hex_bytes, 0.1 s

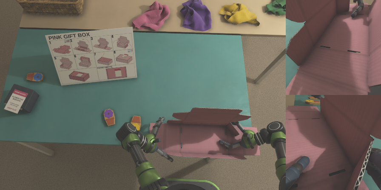R 410 1284 290, -82 42 39, 34 -20 92, 85, tips 0 -51 146, 12 50 146, -12 51 147. L 122 1268 256, 82 49 30, 23 20 -95, 126, tips 0 103 127, 12 -100 130, -12 -102 129. Base. Camera 1309, 0 93 36, 100 0 0

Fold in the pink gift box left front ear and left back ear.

8008008008008008005848007ED8038008008008008008008277DB84B7C882F7EC000800800800800800800800800800800800800
